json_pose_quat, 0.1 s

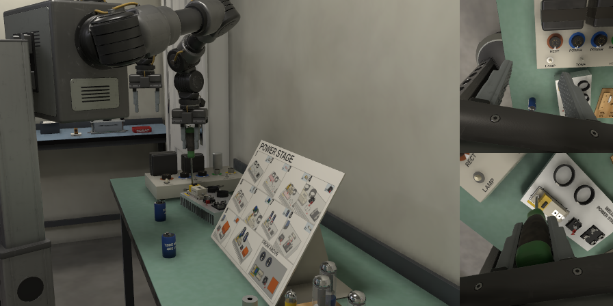R 470 54 205, 1 0 -100, 66 -75 0, 29. L 438 271 311, 0 0 -100, 82 -57 0, 60. Base. Camera -441 -1248 490, 63 76 -19, 77 -64 -1
{"right": {"position": [0.470, 0.054, 0.205], "rotation": [0.000, 0.935, 0.354, 0.004], "gripper": 0.029}, "left": {"position": [0.438, 0.271, 0.311], "rotation": [0.000, -0.886, -0.463, -0.001], "gripper": 0.060}, "base": [0.000, 0.000, 0.000]}

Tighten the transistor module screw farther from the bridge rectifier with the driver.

{"right": {"position": [0.470, 0.053, 0.205], "rotation": [-0.001, 0.804, 0.595, 0.003], "gripper": 0.000}}
